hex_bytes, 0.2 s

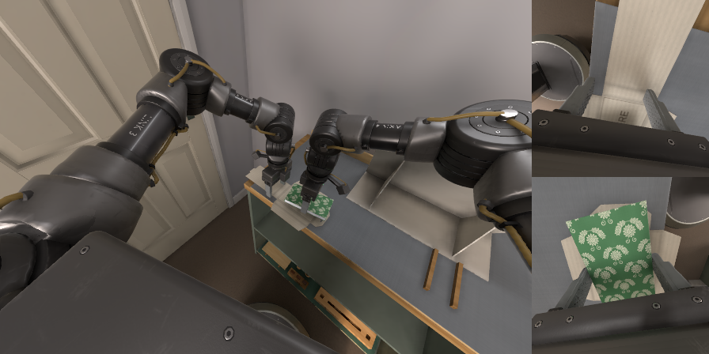R 153 514 360, 0 100 0, -52 0 -86, 86. L 40 535 434, 0 100 0, 67 0 74, 73. Base. Camera 571, 0 74 67, 100 0 0

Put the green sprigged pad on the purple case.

7687ED8268107F195C4B27E76608068008008008D3800800800
